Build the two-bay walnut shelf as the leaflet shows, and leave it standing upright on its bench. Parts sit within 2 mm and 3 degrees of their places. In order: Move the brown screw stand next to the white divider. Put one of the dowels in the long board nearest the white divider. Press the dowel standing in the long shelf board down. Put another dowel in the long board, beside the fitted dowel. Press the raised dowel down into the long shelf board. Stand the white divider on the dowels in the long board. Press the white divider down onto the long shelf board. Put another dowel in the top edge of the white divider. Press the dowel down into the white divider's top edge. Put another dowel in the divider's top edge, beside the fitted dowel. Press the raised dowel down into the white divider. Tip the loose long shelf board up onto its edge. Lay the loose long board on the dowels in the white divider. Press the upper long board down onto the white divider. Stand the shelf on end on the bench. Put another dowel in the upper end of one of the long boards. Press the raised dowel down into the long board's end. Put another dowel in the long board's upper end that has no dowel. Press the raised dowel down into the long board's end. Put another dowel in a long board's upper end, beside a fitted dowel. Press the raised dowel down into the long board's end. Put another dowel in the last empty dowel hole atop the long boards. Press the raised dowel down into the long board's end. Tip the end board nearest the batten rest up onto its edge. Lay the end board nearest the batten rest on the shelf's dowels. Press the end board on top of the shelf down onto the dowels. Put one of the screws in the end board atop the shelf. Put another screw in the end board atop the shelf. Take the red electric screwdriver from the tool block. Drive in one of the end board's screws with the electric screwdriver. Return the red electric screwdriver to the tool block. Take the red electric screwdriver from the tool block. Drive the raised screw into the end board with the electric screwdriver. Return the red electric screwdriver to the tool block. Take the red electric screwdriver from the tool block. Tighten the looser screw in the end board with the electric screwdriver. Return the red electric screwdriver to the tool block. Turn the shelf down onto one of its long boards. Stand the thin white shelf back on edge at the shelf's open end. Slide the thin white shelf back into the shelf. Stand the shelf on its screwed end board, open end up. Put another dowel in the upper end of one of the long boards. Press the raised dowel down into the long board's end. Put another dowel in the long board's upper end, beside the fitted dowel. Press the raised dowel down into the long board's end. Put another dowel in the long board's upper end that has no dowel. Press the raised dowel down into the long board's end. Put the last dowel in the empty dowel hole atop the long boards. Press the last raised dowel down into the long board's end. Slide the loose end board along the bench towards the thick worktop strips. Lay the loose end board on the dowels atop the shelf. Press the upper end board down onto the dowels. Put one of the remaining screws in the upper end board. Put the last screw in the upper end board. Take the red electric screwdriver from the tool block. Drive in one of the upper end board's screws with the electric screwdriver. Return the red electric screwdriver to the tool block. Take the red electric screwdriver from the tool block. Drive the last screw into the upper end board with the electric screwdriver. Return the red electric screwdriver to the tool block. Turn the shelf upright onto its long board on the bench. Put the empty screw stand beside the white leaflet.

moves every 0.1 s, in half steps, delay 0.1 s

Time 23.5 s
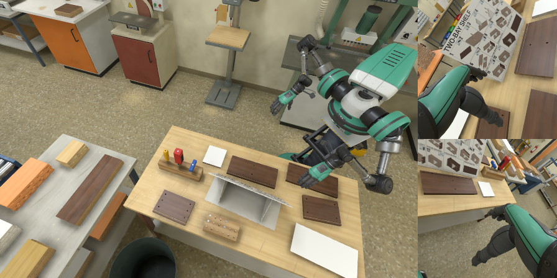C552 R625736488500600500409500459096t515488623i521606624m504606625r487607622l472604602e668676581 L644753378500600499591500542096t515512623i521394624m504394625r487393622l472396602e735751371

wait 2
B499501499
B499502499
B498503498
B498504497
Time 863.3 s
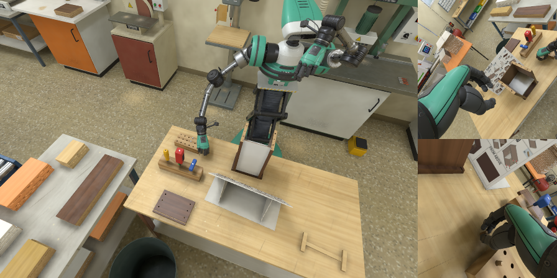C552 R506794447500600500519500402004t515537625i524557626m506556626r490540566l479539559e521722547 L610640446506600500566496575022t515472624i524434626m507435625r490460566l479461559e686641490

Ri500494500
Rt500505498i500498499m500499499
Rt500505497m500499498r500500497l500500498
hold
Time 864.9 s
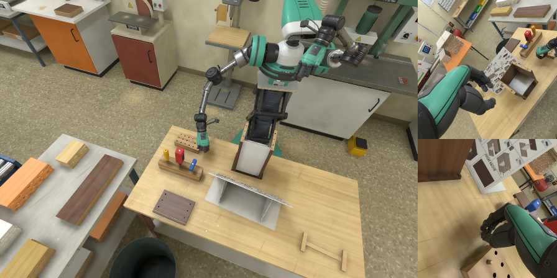C552 R506786447500600500519500402000t515541624i524555625m506553625r490541562l479540556e518719549 L610640446506600500566496575022t515472624i524434626m507435625r490460566l479461559e686641490

hold
hold
R500472500
R500440500
R504410501e474458513
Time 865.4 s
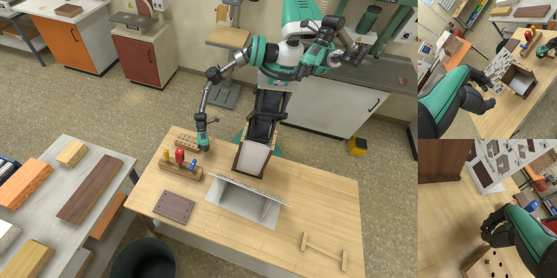C552 R505782446500600499519500402000t515541624i524555625m506553625r490541562l479540556e516716551 L609640446506600500566496575022t515472624i524434626m507435625r490460566l479461559e686641490

R508396499e474452511
R510386497
R511386495
R511386495
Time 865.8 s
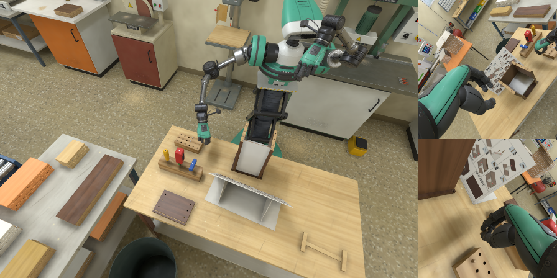C552 R507759446499600499519499402000t515541624i524555625m506553625r490541562l479540556e512707553 L610640446506600500566496575022t515472624i524434626m507435625r490460566l479461559e686640490

R511386495
R511384495
R513386496
R517386494
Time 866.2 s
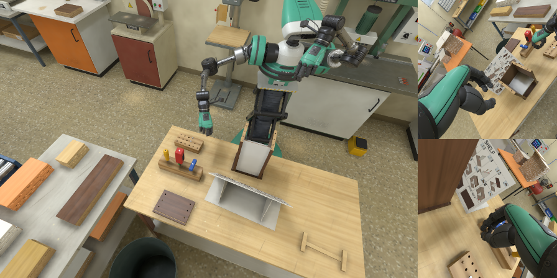C552 R509735445500600499519499402000t515541624i524555625m506553625r490541562l479540556e510701550 L610640446506600500566496575022t515472624i524434626m507435625r490460566l479461559e686641490

R521388491
R534394484
R549404478
R572424471
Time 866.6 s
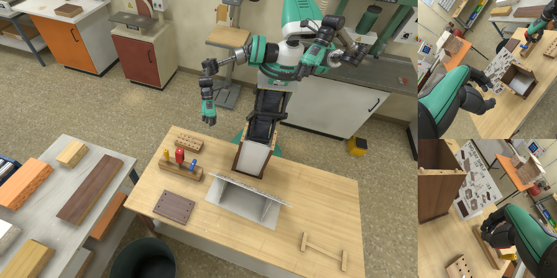C552 R515712443500600499519499402000t515541624i524555625m506553625r490541562l479540556e512698541 L609640446506600500566496575022t515472624i524434626m507435625r490460566l479461559e686641490

R589444465
R598466459
R603484457
R606496458
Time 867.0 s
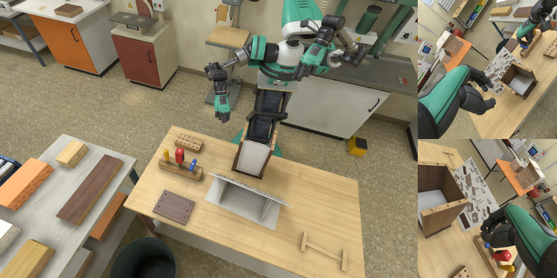C552 R534702435500600500519500402000t515541624i524555625m506553625r490541562l479540556e519698527 L610640446506600500566496575022t515472624i524434626m507435625r490460566l479461559e686640490

R606498458e538498444
R606498458
R606500458
R606500458
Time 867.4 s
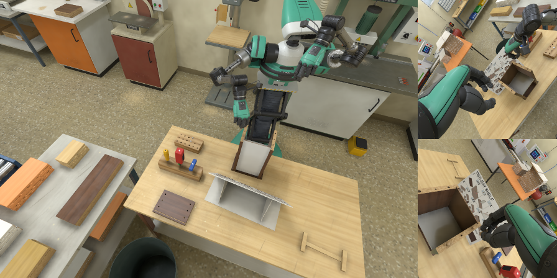C552 R557701426500600500519500402000t515541624i524555625m506553625r490541562l479540556e528697515 L609640446506600500566496575022t515472624i524434626m507435625r490460566l479461559e686641490

R605500457
R606500458
R605500457
R594508462
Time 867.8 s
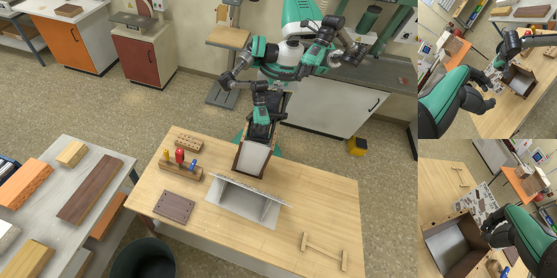C552 R579702416500600500519500402000t515541624i524555625m506553625r490541562l479540556e542695503 L610640446506600500566496575022t515472624i524434626m507435625r490460566l479461559e686641490

R579518468
R547534482
R517542494
R502532500
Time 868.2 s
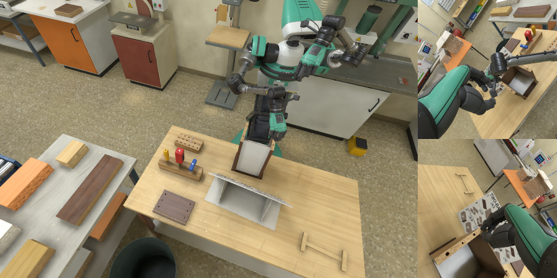C552 R593707410500600500519500402000t515541624i524555625m506553625r490541562l479540556e549697500 L610640446506600500566496575022t515472624i524434626m507435625r490460566l479461559e686641490

hold
hold
hold
hold
